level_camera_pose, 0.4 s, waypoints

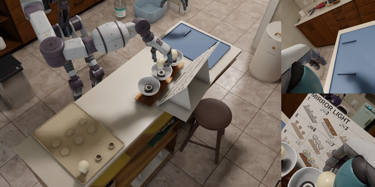R 114 1074 1108, 0 100 1, 92 0 -39, 42, tips 21 26 153, 34 88 155, 9 89 154. L 224 1072 1639, 0 100 0, -99 0 14, 119, tips 22 22 148, 30 -138 149, 6 -138 150. Camera 1267, 0 78 63, 100 0 0
R529768527500600501592500461042t500500500i500500500m500500500 L556768660500600500401500514119t500500500i500500500m500500500

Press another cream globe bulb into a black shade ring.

R531774530500600501592500461027t502529493i498486497m500486496
